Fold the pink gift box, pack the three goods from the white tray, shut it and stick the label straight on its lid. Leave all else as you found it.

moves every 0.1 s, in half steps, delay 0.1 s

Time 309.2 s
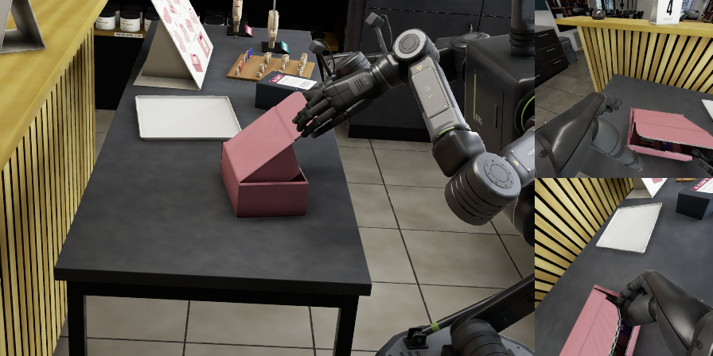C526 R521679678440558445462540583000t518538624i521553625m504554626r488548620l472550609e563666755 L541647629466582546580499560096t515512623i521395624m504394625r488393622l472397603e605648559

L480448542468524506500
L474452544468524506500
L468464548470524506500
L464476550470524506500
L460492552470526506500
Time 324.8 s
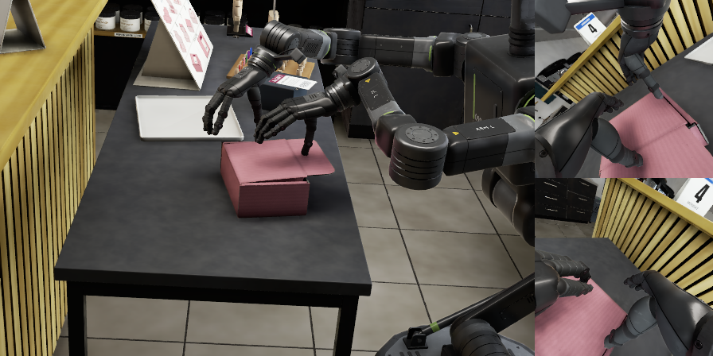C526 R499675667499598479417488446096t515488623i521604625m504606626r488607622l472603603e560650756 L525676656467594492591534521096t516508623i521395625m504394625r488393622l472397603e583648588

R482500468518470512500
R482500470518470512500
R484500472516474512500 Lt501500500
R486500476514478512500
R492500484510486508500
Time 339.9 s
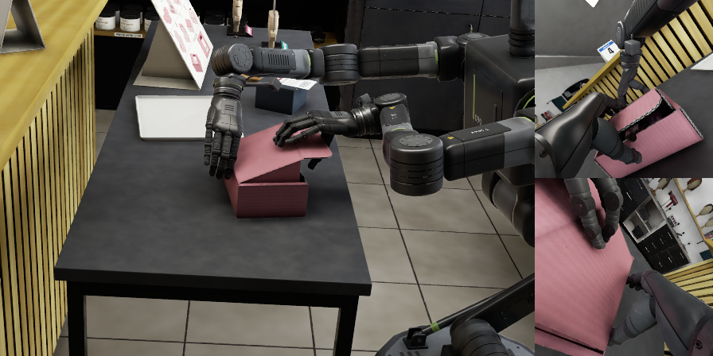C526 R493689654482598495516498401096t517488623i522605624m504606626r488607622l472603603e557652724 L532680657441580486578561517087t515504625i521403627m504402625r487401622l473405607e583653589

hold
Rt499500500i500501500
R504498502 L488492498502500494500
R504500502t499501500 L472484494504500486500t499500499
Ri500500499 L464480492506500478500
L464484490506498474500i500496498
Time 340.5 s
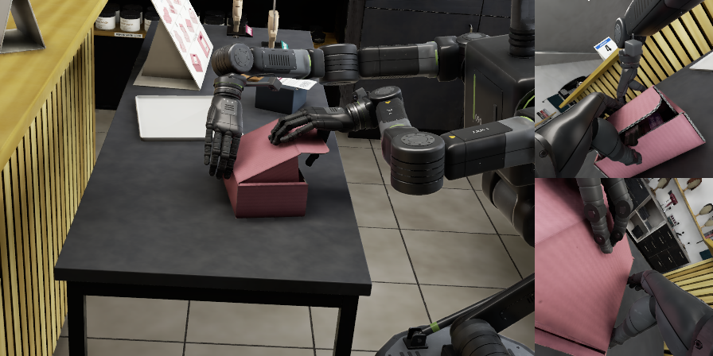C526 R493689655482598495515498401096t514489623i520606624m504606626r488607622l472603603e557652725 L529678657446583488581555518089t515505624i521402626m503402625r487401622l473405607e583652588

Ri502499500 L472494492504498480500i500496498m501500500
Rt504498500i503499501 L484502492t500499501i501497498
Rt506497500i504498502 Lt500500501i501498497m501502501
Rt507497499i504495502 Li501497497m500503501r501501500
Rt508498500i505494502 Li500496496m500504501l500498499
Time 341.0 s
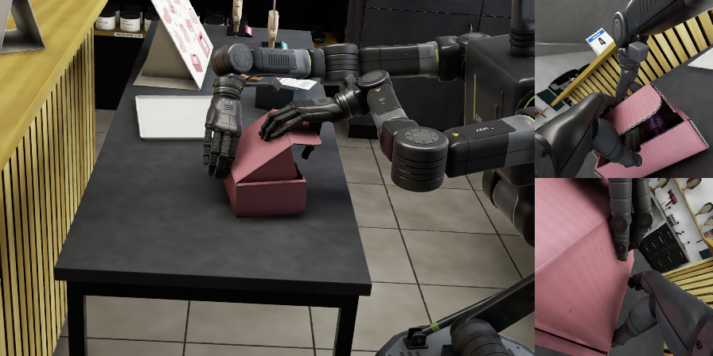C526 R493689654482598496515498401096t511488623i518606624m504606626r488607622l472603603e557652724 L526676656454588490586547519095t515508623i521398625m504399625r487400622l473404607e584649588

Ri505493502 Lt500495502i500500498m500505501l499497499
Rt508498500i505495502 Lt500494502i500504502m500506501r500502500
Rt508499500i506494502 Lt501493502i500506503r500503500l499496498
Rt508500500 Lt501492502m500508501
Rt508501500i505493502 Lt501492501i499505502r500504501l499498499
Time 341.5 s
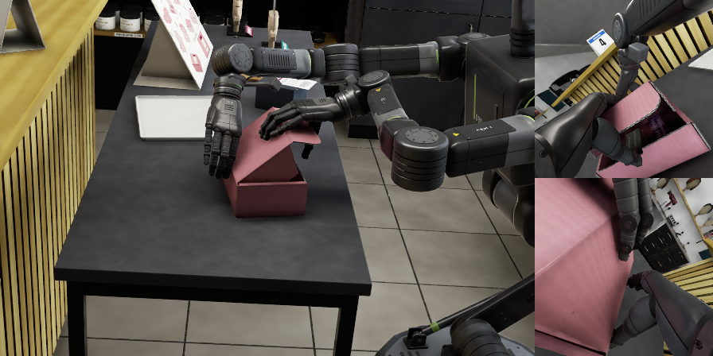C526 R493689654482598495515498401096t514486622i520603625m504606626r488607622l472603603e557652724 L526675656453588490586548519094t515507624i521398624m504398625r488399621l472401605e584649588

Lm500509501
Rt507501500i504493502 L496508496502498492500t500493501i499505502r500504501
Rt506501500 L504498496502500488500i500506502m500509501l500499500
Rt505502501 L512490494502500486500i500506501m500509500r500504501l501500500e502486492
Rt504502500 L516482494502500488500t500496501l500501500
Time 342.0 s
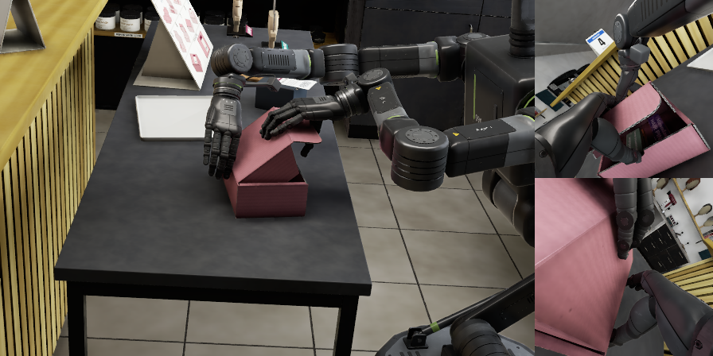C526 R493689654482598495515498401096t518487622i522599626m504606626r488607622l472603603e557652724 L527675656455589491587546518089t515503624i521400625m504400625r487401621l472400605e584649587

L520478496502502488500i500506501m500509500
Rt501502500i501497500 L522478500502502484500t500498500m500507500r500501500
Rt497500501i500499500 L522482502504500480500t499500500i500501500m500504500r500498499l500501501
Rt495499501 L524486504504500480500t499502500i500497499m500501500r500497499
Rt495499500i499506499 L526496506504500480500t500504499m500499500
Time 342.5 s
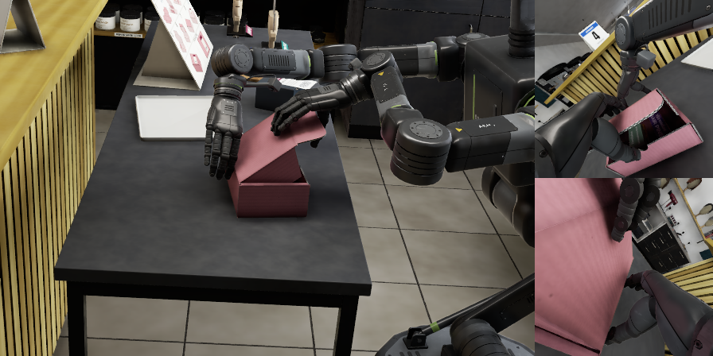C526 R493689655482598495515498401096t519489623i524596627m504606626r488607622l472603603e557652725 L532670656466594493592534519079t515501625i521406626m504408625r487403622l472402605e584645586

R504496500500500502500i498508498 L526508506504500478500m500498500l500499500
Ri498508498 L522522504504500482500m500498500
Rt499499500 L518528502i500499500m500498500
L516532502t500501500e502514498
R502498502 L516534502500500502500m500498500
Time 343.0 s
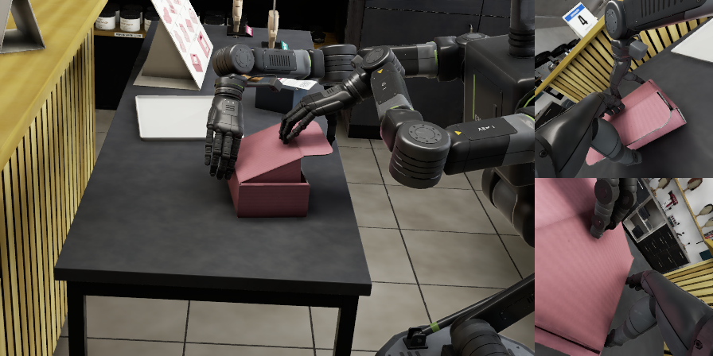C526 R494689654481598496516499401096t515488623i521605624m504606626r488607622l472603603e557652725 L538674657479598496596522519086t515504624i521402625m504404625r487401621l472403606e584647587

L514532502498500506500
L510532502498500508500
L508532502498500510500
L506532502498500510500
L506524502498500508500m500499501
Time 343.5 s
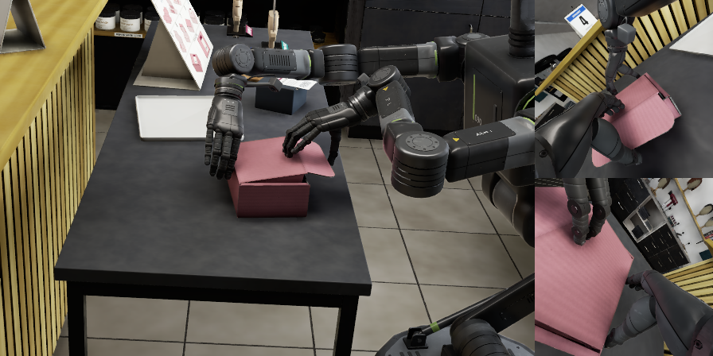C526 R493689655481598495516498401096t515488623i521605624m504606626r488607622l472603603e557652726 L540683658472596495594528519088t515505624i521401625m504402625r487401621l472403606e584651586

L504512502
L502504500500500502500
hold
Lm500501500
hold
R506498502502504500500 L502502496500502504500
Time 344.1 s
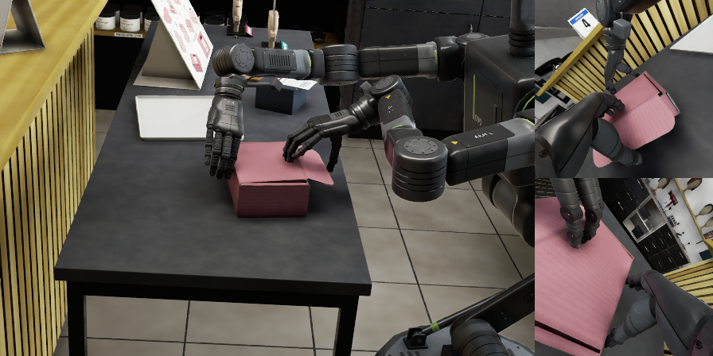C526 R493689655481598495516498401096t515488623i521605624m504606626r488607622l472603603e557652726 L540685658469595494593532519089t515505624i521401625m504401626r487401621l472403606e584654587

R510498504502506500500 L502504494498506508500
L500504494498506508500
L498502496
L494500496m499501499
L492500498
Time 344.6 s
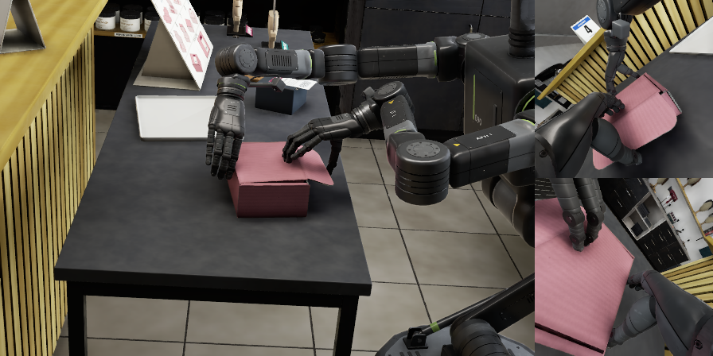C526 R494689655481598497513499401096t515488623i521605624m504606626r488607622l472603603e557653728 L539686657464593494592536515089t515505624i521401625m504401626r487401621l472403606e585654584

Ri500501500
hold
Lt500498501
Lt500497501m500500501
Lm501500501
L498498500
L494498498500500502500t500496501e500492498
L492496498500500508500
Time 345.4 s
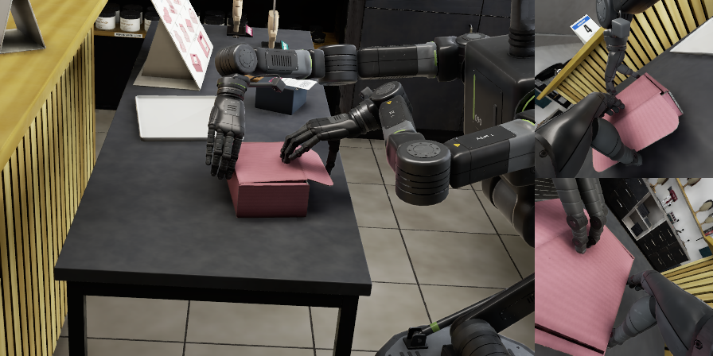C526 R494689655481598497513499401096t515488623i521605624m504606626r488607622l472603603e557653728 L538686656465593494592536515090t515507624i521401625m504402625r487401621l472402606e586654584

Ri501502499 L490492498498500514500t500495501
L490490498496500516500
R506498502500500500500i502502499 L488486498498500516500t500493501
R506498502t501501500i503503499 L486486498498500512500t500492501
Ri503504499 L484486496t500490502
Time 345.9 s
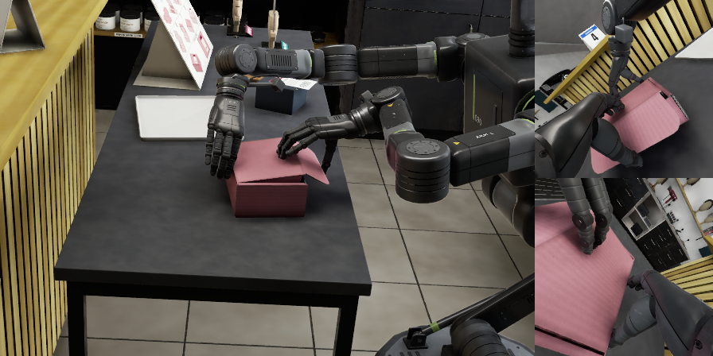C526 R494689655481598497512499401096t514487623i519604625m504606626r488607622l472603603e557653728 L536685656456589493588545515092t515509624i521401625m504402625r487401621l472402606e585653584

L482484496
Rt502499500i504504499 L478482496502500500500t500489502
L476482494502500496500t500488502
Rt503498500 L476484494502500492500t501487502
Ri504503499 L474484494502498488500i500501500
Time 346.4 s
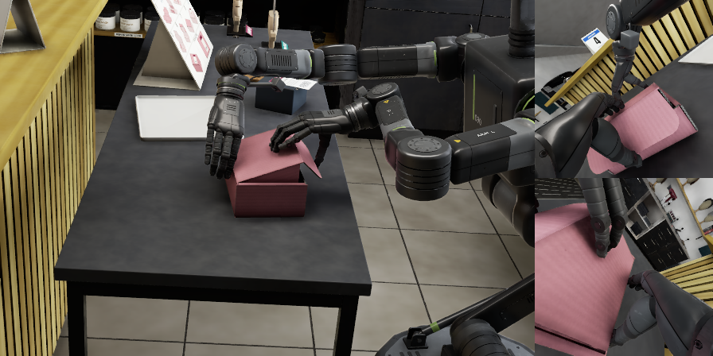C526 R494689656481598497512499401096t514488623i520606624m504606626r488607622l472603603e557653728 L531681655455589493588546514092t514508624i521401625m504401625r487401621l472402606e585652584

L474486494502498484500t501488502
Ri504503499 L478488494502500486500e498482502
Rt503500500i504502499 Li500503501
L498498498500500496500m499502500
L500502500m499503500
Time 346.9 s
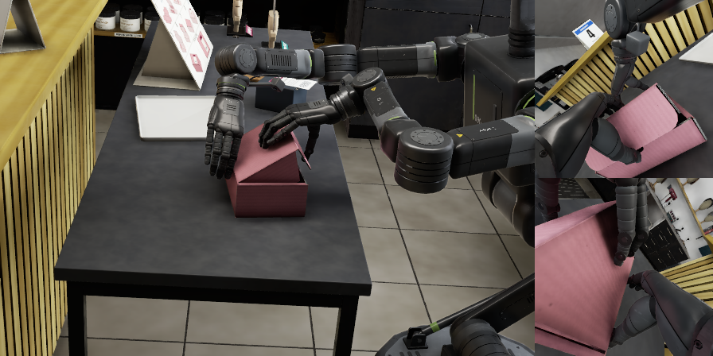C526 R494689656481598497512499401096t515488623i521606624m504606626r488607622l472603603e557653728 L526678654463593494592537515087t515502625i521400625m504400625r487401621l472402606e585648584

Lt500493501
Lt500494501i500504500
Li500504501
Lt500495501m500503501
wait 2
Rt501501500 Lt500495501
Ri502504499 Li499504500
Ri502504498 Lt500495501
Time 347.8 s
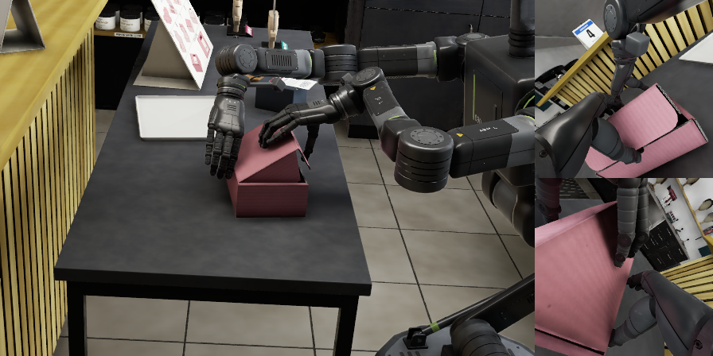C526 R494689655481598497512499401096t516488623i522605624m504606626r488607622l472603603e557653728 L526678655463593494592537515087t515503625i521401625m504401625r487401621l472402606e585648584

Rt501501500 Lt500495501
Rt501502500
Rt501502500i501503499 Li500503501
Lm501503500
Rt500501500 Lt501495501
Ri501501500
Li501503501
Ri501500500
hold
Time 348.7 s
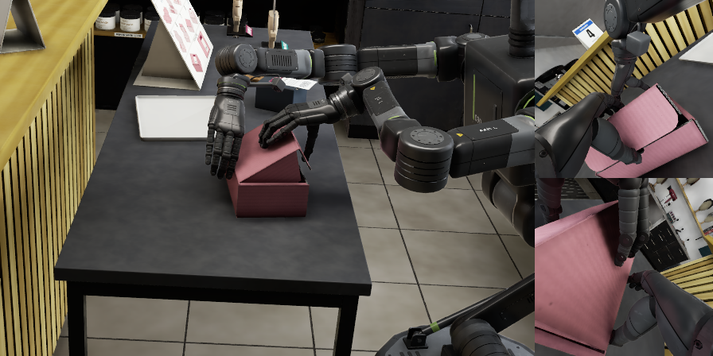C526 R494689655481598497512499401096t515492623i521607623m504606626r488607622l472603603e557653728 L526678654463593494592537515088t515505625i521402626m504402625r487401621l472402606e585648584

Ri501499501 Lm500502501
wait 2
Rt501500500i501498501
Lt500495500
Ri501499500
Li499503500
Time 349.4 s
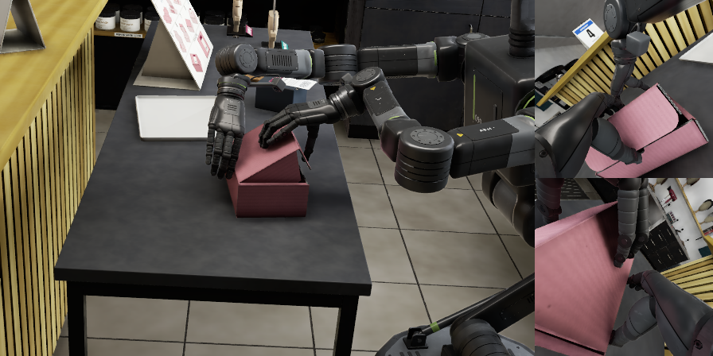C526 R494689655481598497512499401096t515492623i521606624m504606626r488607622l472603603e557653728 L526678654463593494592537515088t515505625i521402626m504402626r487401621l472402606e585648584

Ri501499500 Lt499495501m500502500
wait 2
Li500503501
Ri501500500
Ri501498501
Ri501497501 Lt500494501
Ri501496501 Lm499502500
Ri501495501
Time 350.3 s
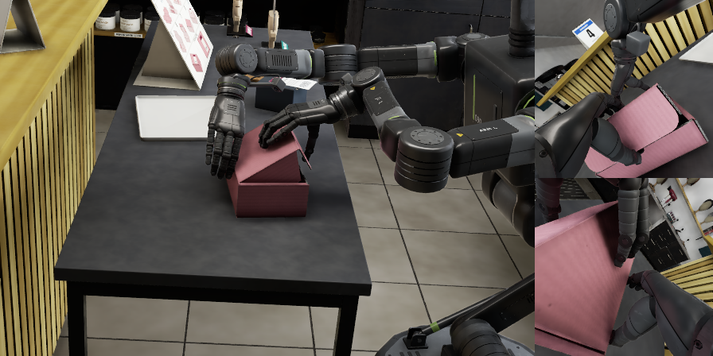C526 R494689655481598497512499401096t515492623i521603625m504606626r488607622l472603603e557653728 L526678654463593494592537515088t515505624i521402625m504402625r487401621l472402606e585648584

Ri501496501
Rt502500500i501495502 Lm500502500
Lt500494502
Ri501495501
Rt501500500
Lt500493501
Ri501498501
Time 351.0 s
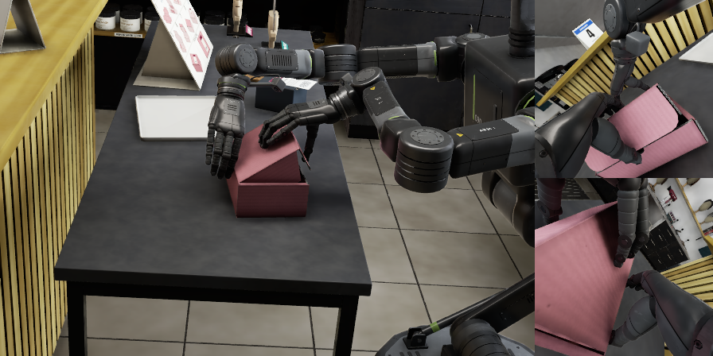C526 R494689655481598497512499401094t516492623i521597626m504606626r488607622l472603603e557653728 L526678654463593494592537515088t515505625i521402625m504402625r487401621l472402606e585648584

Ri501497501
hold
Ri502498500 Lm501502501
hold
L494502498502500494500i500503501
Ri501498501 L484504496502500490500t500495500
L478506496502500486500m500502500
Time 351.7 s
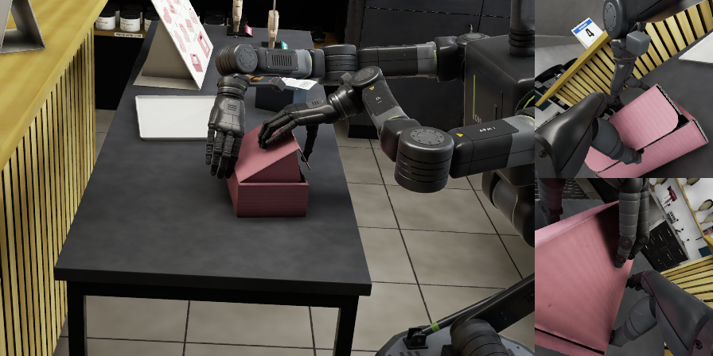C526 R494689655481598497512499401094t516492623i521596626m504606626r488607622l472603603e557653728 L525678654465593494592536515088t515505625i521402626m504402626r487401621l472402606e585648584

Ri501498501 L476508496502500484500
Ri501500500 L478508498504500482500i500503500
L482510498504500478500
Ri501501500 L490512498504500472500
Ri501501500 L500516500504498468500
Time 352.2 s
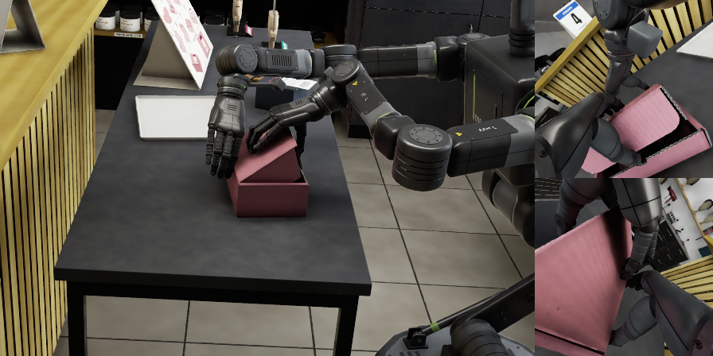C526 R494689655481598497512499401094t516492623i521597627m504606626r488607622l472603603e557653728 L520680654478598497596522516089t514505624i521401625m504401625r487401621l472402606e584648585

L506518500504498474500t501494502
Ri501500500 L504516500502500484500
Ri501501500
Ri501501499
Ri501501499
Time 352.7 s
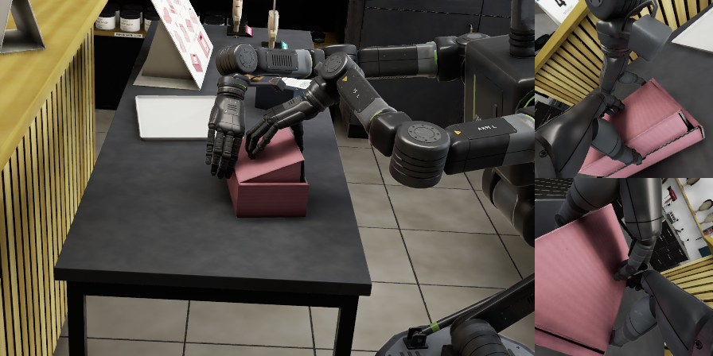C526 R494689655481598497512499401095t516492623i521599626m504606626r488607622l472603603e557653728 L521681654490599498598510517089t515506624i521402625m504401625r487401621l472402606e583647587

Ri502501499 Lt501492501m500504501
Rt500499500
Ri501500501
Ri501499501 Lt500492501i501502501
Ri501500500 Lm500504502
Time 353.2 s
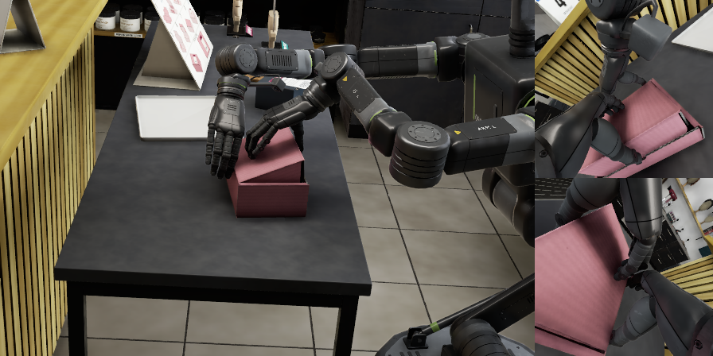C526 R494689655481598497512499401096t515492623i521599626m504606626r488607622l472603603e557653728 L521681654490599498598510517089t515505624i521402625m504401625r487401621l472402606e583647587

hold
Ri502501499
Li500501500
Rt501500500i502501500 Lt500492501
Rt501501500 Lm499504501
hold
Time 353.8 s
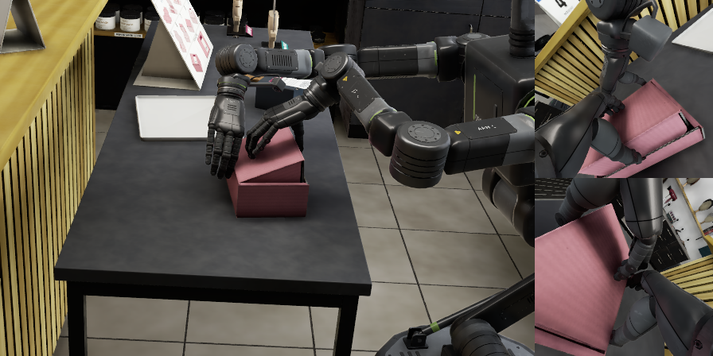C526 R494689655481598497512499401095t515492623i521598626m504606626r488607622l472603603e557653728 L521681654490599498598511517088t515505624i521402626m504401625r487401621l472402606e583647587

Rt501500500i501499501
Ri501499500 Lm500505501
hold
Ri501498500
Ri502503499 Li501500501
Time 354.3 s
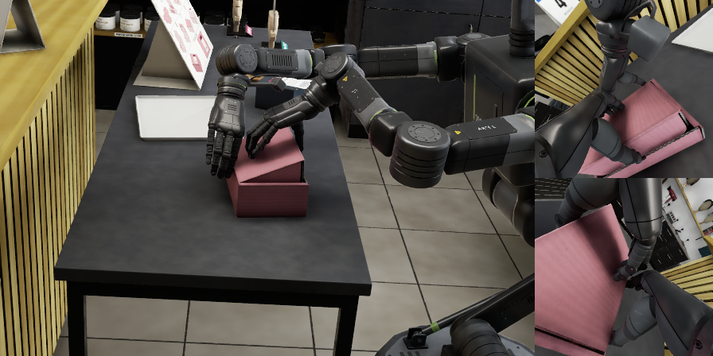C526 R494689655481598497512499401094t515492623i521596627m504606626r488607622l472603603e557653728 L521681654490599498598511516087t515504624i521402625m504401625r487401621l472402606e583647587

Ri502506498
Ri502508498 Lt500493501i501500500
Ri502509497 Li500501500
Rt502500500i502509497
Ri502508497 Lt500494502i500501500
Ri502508497
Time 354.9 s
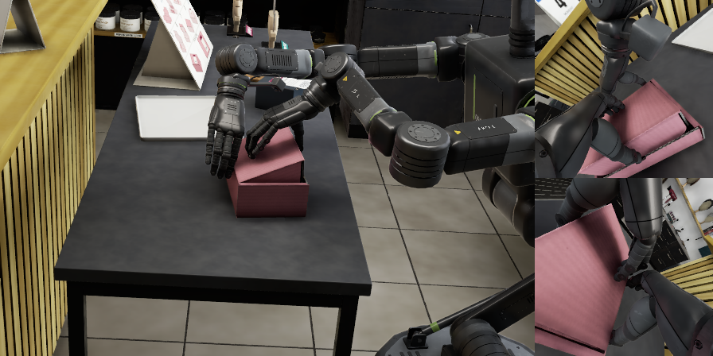C526 R494689656481598497512499401096t516492623i521601626m504606626r488607622l472603603e557653728 L521681654490599498598511516088t515504624i521401626m504401625r487401621l472402606e583647587

Ri502509497 Lm500505500
Ri502509497
Ri502508497
L502508498t500491501i500502500
Lm500506501
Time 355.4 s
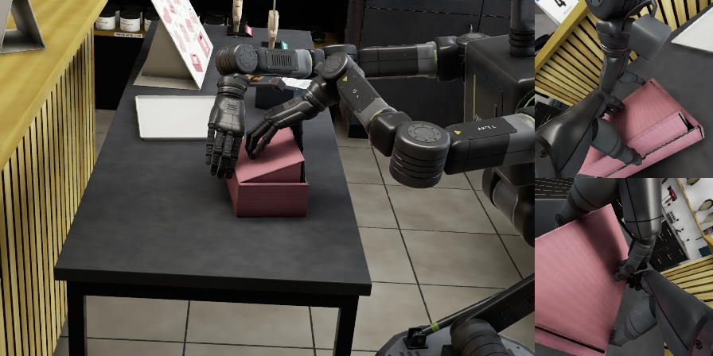C526 R494689656481598497512499401096t516493623i521609623m504606626r488607622l472603603e557653728 L521681654490599498598510516091t515507624i521401625m504401625r487401621l472402606e583647587

Ri501501500 Lt501490501
Ri501500500 Lm500507501
Ri501499500 Li499502500
Rt502499500
Ri501500500
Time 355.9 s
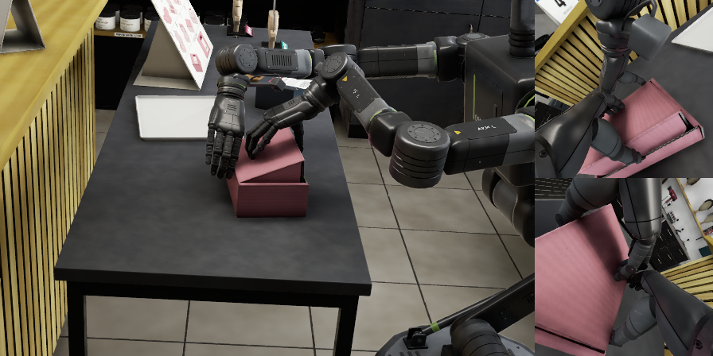C526 R494689655481598497512499401096t516492623i521608623m504606626r488607622l472603603e557653728 L521681654490599498598510516088t515504624i521401625m504401625r487401621l472402606e583647587

Ri501500500 Lm501507502
Lt500493501
Ri501498501 Li500502501
Ri501498501
Ri501496501 Lm500508501
Ri501495502
Ri501495501
Ri501495502 L510510500t500494501
Ri501495501 L520510502i501501500
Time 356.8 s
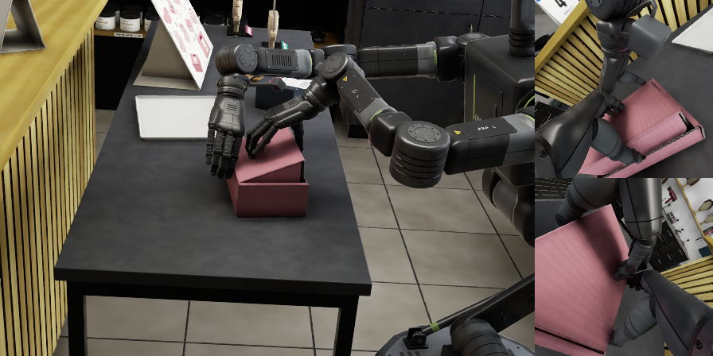C526 R494689655481598497512499401096t516491623i521604625m504606626r488607622l472603603e557653728 L521681654490599498598510516087t515504624i521402625m504401625r487401621l472402606e583647587

L522514502504500486500e502500498
Rt500499500 L518518502504500476500m500510501
Rt498497500i500505499 L516516504504500478500t499495501
Ri499507499 L518514508502500484500m500513501
Rt498498500 L528502514500500500500t499497500m500514500
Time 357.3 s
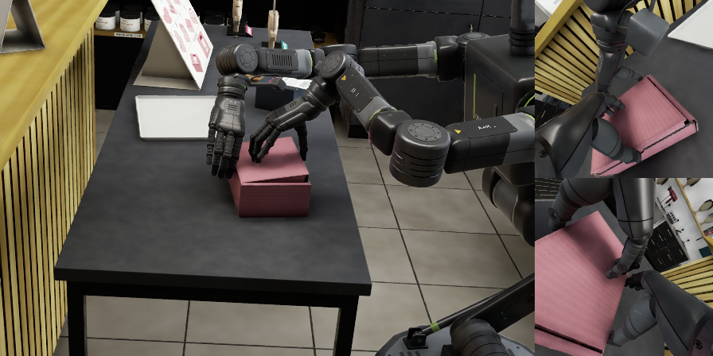C526 R495689655481598497513499401096t517490623i522600626m504606626r488607622l472603603e557653728 L524682654498600500599502517087t515502625i522402625m504397625r487401621l472402606e583647587

L536488520498500518500t500503499i499499500
L546482520498500520500t500505499m500499500
L552482516498500512500t500505499m500493500
L554486510m500492500
L554490510m500494500
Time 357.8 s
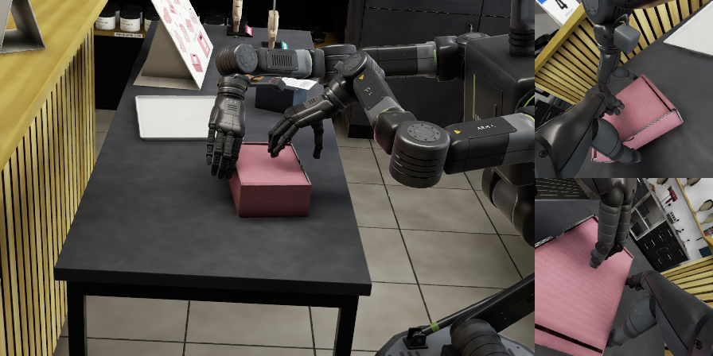C526 R495689655481598497513499401096t515488623i521604625m504606626r488607622l472603603e557653728 L533680658489599499598511517083t514503624i521402625m504408626r487401621l472402606e583647587

L540506506t501501500m500497500e500500500
L522524504
R502498500 L508530500
L504526500
L502522500
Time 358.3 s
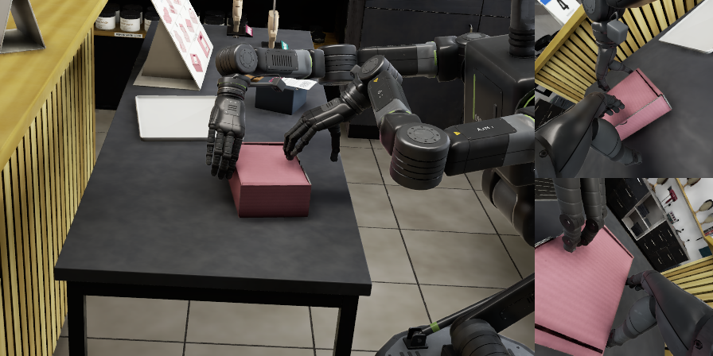C526 R495689655481598497513499401096t515488623i521604625m504606626r488607622l472603603e557653728 L541683660489599498598511517088t515505624i521402625m504402626r487401621l472402606e584648587

L502522500
L502520500
hold
L500516500
hold
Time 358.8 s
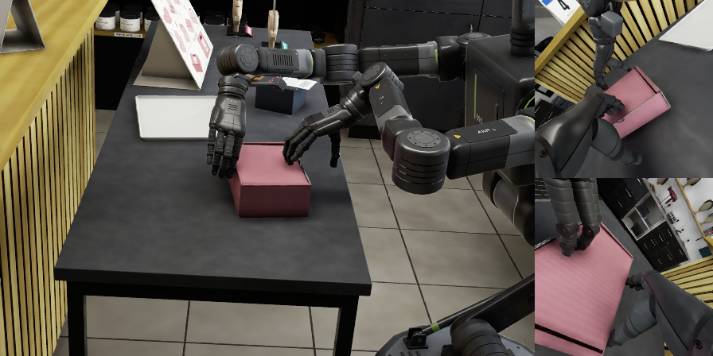C526 R495689655481598497513499401096t515488623i521604625m504606626r488607622l472603603e557653728 L541686660487599498598514517088t515505624i521402625m504401624r487401621l472402606e584650587

hold
hold
Lm501500502
hold
hold
Lm501501503
hold
hold
hold
Lm501500502
hold
hold
hold
hold
hold
hold
Lm501500501
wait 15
Lm502500502
hold
hold
hold
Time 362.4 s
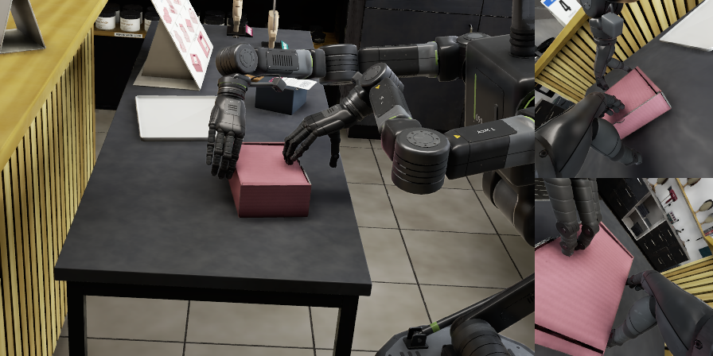C526 R495689655481598497513499401096t515488623i521604625m504606626r488607622l472603603e557653727 L541685660486599498597514517088t515505624i521402625m504402626r487401621l472402606e584650587

hold
hold
hold
Lm501499502
hold
hold
hold
hold
Lm501499501
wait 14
Lm500500501
hold
hold
hold
hold
Lm501500502
R498492510t500509502i500497501m500496500r500496500l500497502 L502508500t500495500i500504500m501505501r500505500l500504502
R488474536t500514502i500491501m500491500r500490500l500492504 L502484500t500490500i500509500m500510501r500511500l500509503
R481456566t500516501i500489500m500489500r500488500l500490505 L500460498500504492500t500488500i500512500m500512500r500513500l500511503
R483448590t500511500i500490500m500489500r500488500l500490504 L496450492500516494500t500488500i500511500m500512500r500513500l500510502
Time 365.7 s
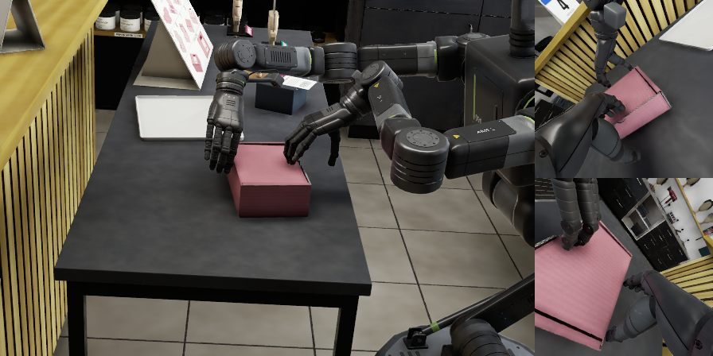C526 R493686660481598497513499401086t516498625i521597626m504600626r488600622l472597606e557652729 L541684660488599498598512516075t515498624i521408625m504407626r487409621l473409608e584650587

R495450600502498502500t499509499i500492499m500489500r500488500l500488502 L494456484500526496500t500488500i500511500m500512500r500513500l500511500e516474464
R507456604508494504500t499511500i500489500m500488500r500488500l500489501 L490462478500534498500t500489500i500512500m500512500r500512500l500511500e522478456
R519464604514488506500t500514500i500489500m500488500r500488500l500488500 L486464476498536498500t500490500i500511500m500512500r500505500l500504500
R531474604520482510500t500512500i500488500m500488500r500488500l500488500e515484574 L484466474498538498500i500503499m500502499r500503500l500502500
R541482602524478512500t500509500i500488500m500488500r500488500l500495500e521486578 L484468472498538496500t500502500i500501500m500501500r500500501
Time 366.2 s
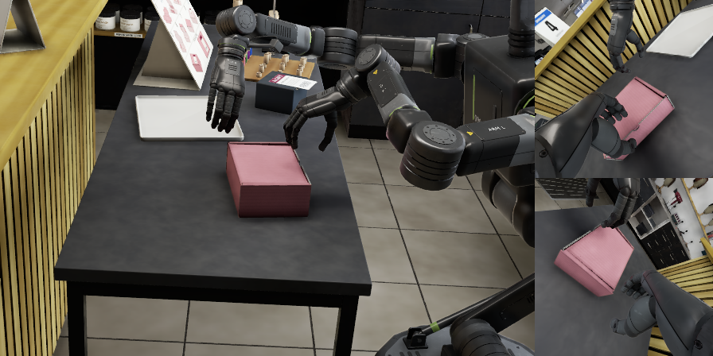C526 R493675686477597502518506402051t515516625i521581626m504582626r488582622l472579609e557648745 L538674655491600499599509491041t515482624i521426626m504425625r487424621l473422609e587644579

R549486602526476512500t500499500i500499500m500498500r500495500e527488582 L482468470500538498500t500499500i500502500m500502500r500503500l500503500
R555492597526476512500t501512498i500493499m500496499r500495500l500499500 L480474468500538498500t500489498i500507499m500504499
R561496595526476512500t500501500i500496500m500496500l500497500 L476476466498538498500t500499500i501500500m500501500r500501500l499500500
R565500593526476512500t500503500r500496500 L476478464498538498500t500497500i500501500m500501500r500501500l500501500
R567504593526476512500i501500500m500498500r500498500l500498500 L476484464498538498500t500504501i500498501
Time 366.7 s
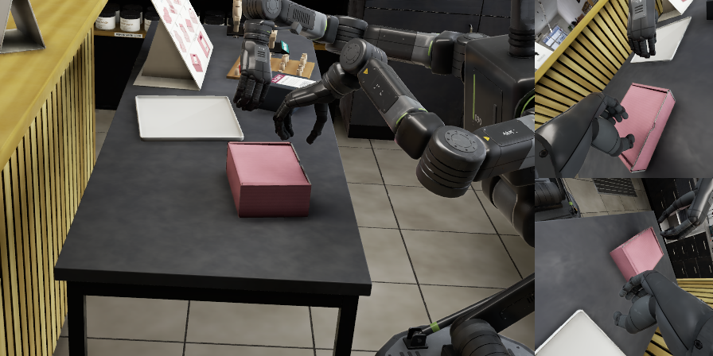C526 R505673712464592517536530412031t515525624i521570625m504572625r488571622l472573609e565646767 L532667648493600500591506458034t515476624i521428625m504427625r487427622l472424609e594642570

R569506593526476512500t501515496i500493498m500497498 L474488462498538498500l500501500
R569506591526476512500t500499500i501500500m500499500 L474492464498538498500t500501500
R571508591526476512500t500498500m500499500 L472498464498538498500
R571508591526476512500i500503501 L472502464498538498500
R571508591526476512500t500497501 L472504464498540498500
